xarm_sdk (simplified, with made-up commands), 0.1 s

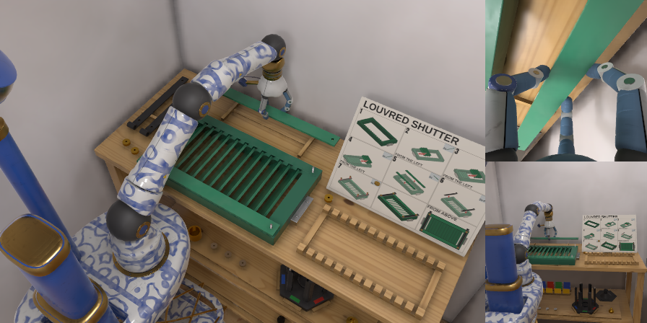R 655 -69 79, 1 0 -100, 100 -2 1, 54, tips 0 -32 147, 32 19 147, -31 19 147. Base. Camera -328 -629 1220, 51 36 -78, 54 -84 -3
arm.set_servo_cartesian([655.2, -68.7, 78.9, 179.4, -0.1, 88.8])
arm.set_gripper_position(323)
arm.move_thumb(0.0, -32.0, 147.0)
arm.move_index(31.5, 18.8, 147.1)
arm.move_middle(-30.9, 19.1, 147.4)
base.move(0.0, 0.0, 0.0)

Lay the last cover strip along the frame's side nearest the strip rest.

arm.set_servo_cartesian([617.9, -67.9, 101.6, 179.7, 0.0, 88.8])
arm.set_gripper_position(234)
arm.move_thumb(0.0, -19.1, 142.8)
arm.move_index(26.4, 9.5, 145.1)
arm.move_middle(-25.7, 10.1, 145.4)
